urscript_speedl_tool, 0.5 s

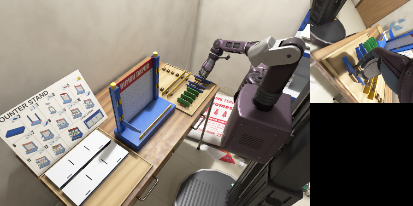R 318 805 1018, -20 97 14, -46 4 -89, 14, tips 12 26 105, 17 53 105, 3 53 105, -11 53 102, -23 55 92. Base. Camera 873, 0 72 70, 100 0 0

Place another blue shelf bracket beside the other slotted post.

speedl(in_tool([0.011, 0.003, 0.047, 0.00, 0.00, 0.00]), a=5)
rq_move(208)
set_thumb([0.000, 0.000, 0.000])
set_index([0.000, 0.000, 0.000])
set_middle([0.000, 0.000, 0.000])
set_ring([0.000, 0.000, 0.000])
set_little([0.000, 0.000, 0.000])
set_base([0.000, 0.000, 0.000])
